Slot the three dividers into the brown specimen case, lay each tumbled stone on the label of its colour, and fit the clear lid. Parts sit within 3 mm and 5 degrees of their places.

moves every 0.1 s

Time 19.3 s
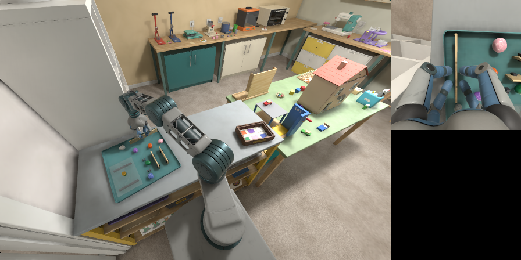C549 R413678403500600500483500401029t500476658i524500658m500524658r476500658e465591358 E475549

R501512500500500501500t500505500i494500500m500494500r506500500
R500507500t500506500i494500500m500494500r506500500
R500503500t500506500i494500500m500494500r506500500
Rt500506500i494500500m500494500r506500500
Rt500506500i494500500m500494500r506500500
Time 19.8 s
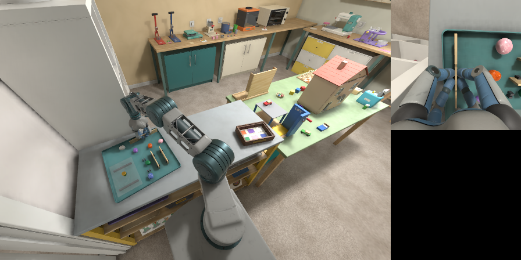C549 R413681403500600500483500401012t500485658i516500658m500516658r484500658e465593358 E475549

Rt500502500i494500500m500494500r506500500
Rt500505497i493500496m500493496r507500496
Rt500511493i483500490m500483490r516500490
Rt500517490i475500483m500475483r525500483
Rt500517490i474500483m500474483r526500483
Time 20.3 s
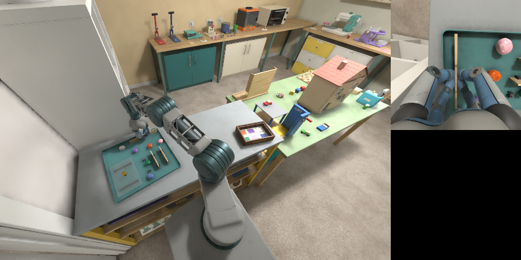C549 R413681403500600500483500401006t500487657i513500657m500513657r487500657e465592358 E475549

Rr525500484
Rr524500484
hold
R500499500
R500497500
R500493500
R500486500
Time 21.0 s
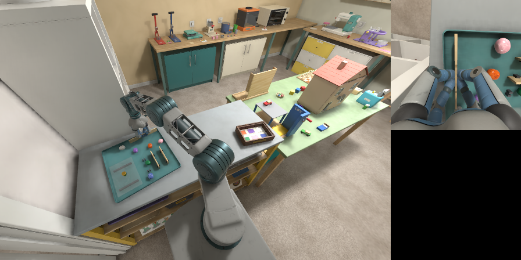C549 R413679403500600500483500401006t500488656i513500657m500513657r488500657e465592358 E475549

R501477500
R506465500502503500500
R514458500504507502500e521472491
R530463500507516505500e540464486
R546475500511525508500
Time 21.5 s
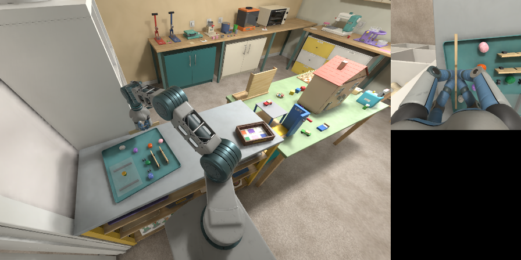C549 R422661403495599509466507406006t500488656i513500657m500513657r488500657e475579353 E475549

R554486499512529510500
R555491498512529512500
R555494499511529513500
R556495499510529514500
R556496499508529515500
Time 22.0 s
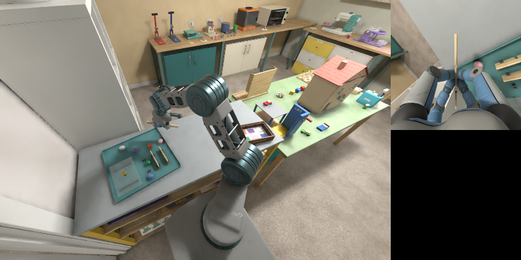C549 R451656403484592536420509440006t500488656i513500657m500513657r488500657e505561340 E475549

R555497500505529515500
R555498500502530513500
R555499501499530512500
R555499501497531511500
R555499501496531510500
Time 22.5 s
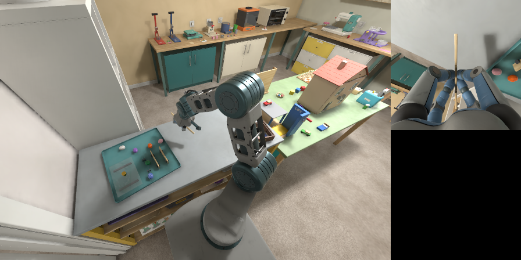C549 R481655404486587547401488493006t500488656i513500657m500513657r488500657e525554331 E475549

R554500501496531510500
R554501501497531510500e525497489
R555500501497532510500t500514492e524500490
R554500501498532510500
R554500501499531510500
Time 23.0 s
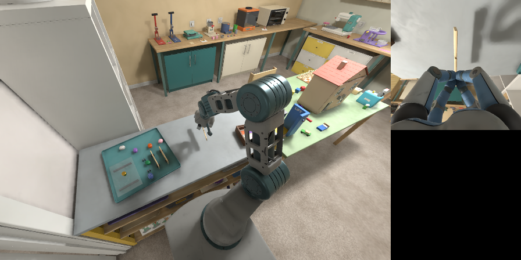C549 R511655404497588548418470549000t500490655i510500656m500509655r491500655e538553325 E475549

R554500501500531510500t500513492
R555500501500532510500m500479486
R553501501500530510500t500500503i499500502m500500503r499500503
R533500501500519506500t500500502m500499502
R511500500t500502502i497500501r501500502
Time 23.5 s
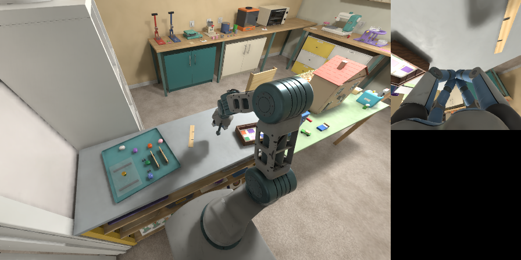C549 R534656405505588547455460580004t500488658i512500659m500511658r488500658e546552322 E475549

R500500500t500506499i494500499m500494499r505500499
R499500500500500500500t500504498i494500497m500494497
R491499500500498500500t500499498i499500498m500499498r500500498
R478499501501496500500t500487500i511500499m500511499r489500499
R463500502501493501500t500481500i520500499m500520499r479500499
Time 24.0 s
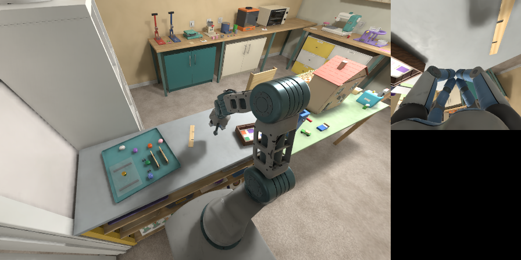C549 R528655405503588548452459577014t500482658i516500658m500516658r484500658e545551322 E475549

R453500502501491501500t500482499i522500499m500523499r478500500
R448502502499490500500t500486499
R447505502496489500500
R451516503488490499500m500503500
R457527504478492497500
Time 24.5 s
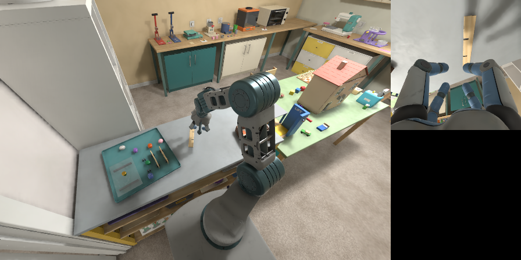C549 R501660406496593537438469572052t500465657i535500657m500535657r465500658e533554331 E475549

R464537505473494496500
R471542504472496496500
R483536502479497497500
R492525501489498499500
R498514500496500500500
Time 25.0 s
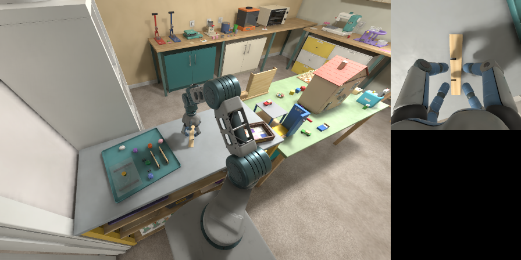C549 R491678406500600500433500574052t500464657i535500657m500535657r465500658e518568355 E475549

R499508500
R499505501500500500500
R500502500
hold
hold
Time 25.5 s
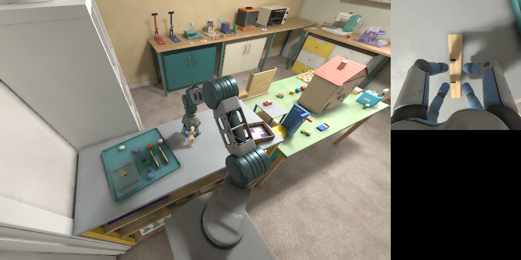C549 R490680406500600500433500574052t500464657i535500657m500535657r465500658e517570357 E475549

hold
R500501500
R501504500e502504500
R501506500
R501506500
R500505500
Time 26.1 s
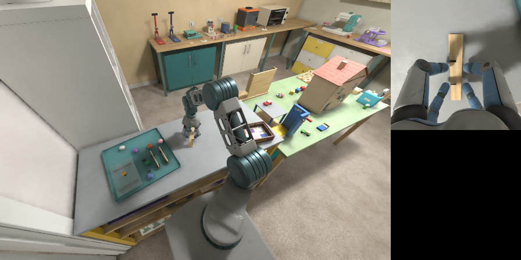C549 R491682406500600500433500574052t500464657i535500657m500535657r465500658e517572357 E475549

R500505500
R500505500
R500505500
R500505500
R500505500
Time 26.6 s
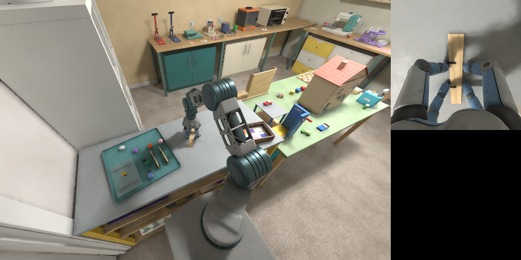C549 R491685406500600500433500574052t500464657i535500657m500535657r465500658e517573358 E475549

hold
R500500500
Rr499500500
hold
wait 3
Rt500505500i496500500m500495500r505500500
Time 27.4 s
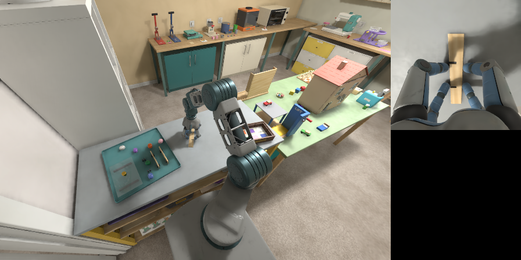C549 R491685406500600500433500574052t500464657i535500657m500535657r465500657e517573358 E475549

hold
Rt500505500i496500500r505500500
Rt500505500i496500500m500495500r505500500
Rt500505500i496500500m500495500r505500500
Rt500505500i496500500r505500500
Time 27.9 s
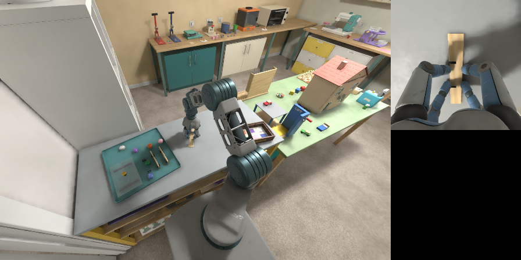C549 R491685406500600500433500574037t500472658i529500657m500529658r472500658e517573358 E475549

R500500500t500499500i496500500m500495500r505500500
Ri495500500m500495500r499500500
Rt500498500i495500500m500494500
Ri495500500m500494500
Ri494500500m500493499
Ri494500500m500493499
R501501500500500500500t500501500i498500500m500497499r501500500
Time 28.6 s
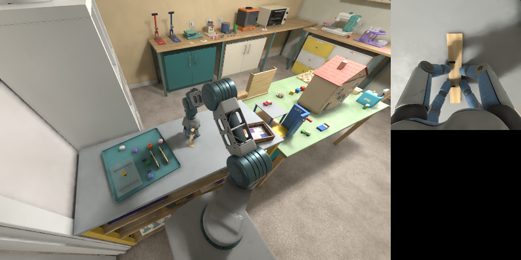C549 R490684407500600500433500574034t500471658i523500659m500524659r471500658e517573358 E475549

Rt500504499i494500497m500492497r506500498
Rt500508497i490500494m500488494r511500496
Rt500509496i486500493m500485492r514500494
Rm500485493
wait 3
R500501500
hold
